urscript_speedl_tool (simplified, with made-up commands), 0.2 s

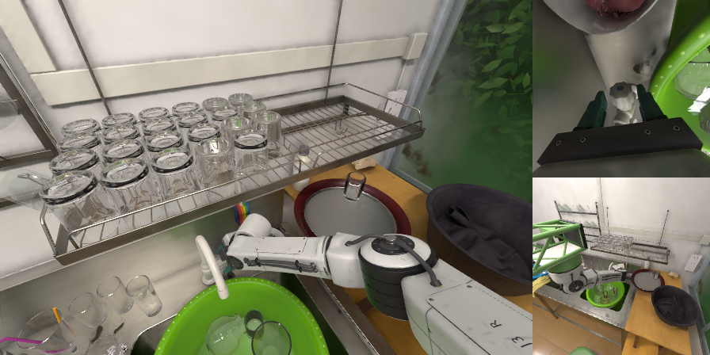R -137 673 423, -47 87 18, 43 40 -81, 54. Base. Head -15 38. Camera 1010, 0 62 79, 100 0 0

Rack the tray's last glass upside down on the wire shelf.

speedl(in_tool([0.012, 0.044, -0.154, 0.49, 0.09, -0.26]), a=5)
rq_move(50)
set_base([0.000, 0.000, 0.00])
set_head([0.00, 0.00])
